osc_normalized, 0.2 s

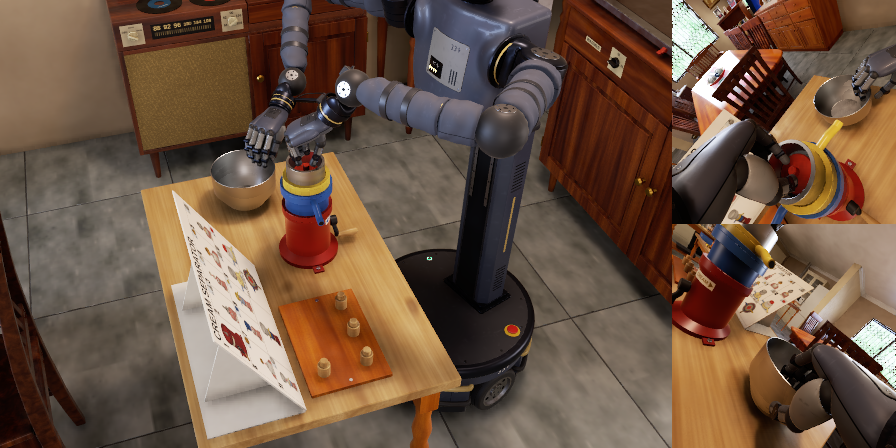R 484 -235 84, 38 22 -90, 78 45 44, 24, tips 15 27 124, 21 66 125, 4 66 125, -12 67 122, -27 69 109. L 530 22 259, -2 -1 -100, -77 64 1, 7, tips 15 -31 125, 16 -62 126, 6 -45 62, -10 -42 56, -22 -42 51. Base. Camera 1229 1145 1228, -43 -62 -66, -82 57 0

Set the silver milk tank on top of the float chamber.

[-0.003, -0.002, -0.059, 0.000, 0.000, 0.000, 0.51, 0.000, 0.000, 0.000, 0.000, 0.000, 0.000, 0.000, 0.000, 0.000, 0.000, 0.000, 0.000, 0.000, 0.000, 0.000, -0.003, -0.005, 0.080, 0.000, 0.000, 0.000, 0.84, 0.000, 0.000, 0.000, -0.006, -0.001, 0.000, 0.000, 0.006, 0.026, 0.002, 0.003, 0.024, -0.005, 0.001, 0.016, 0.000, 0.000, 0.000]
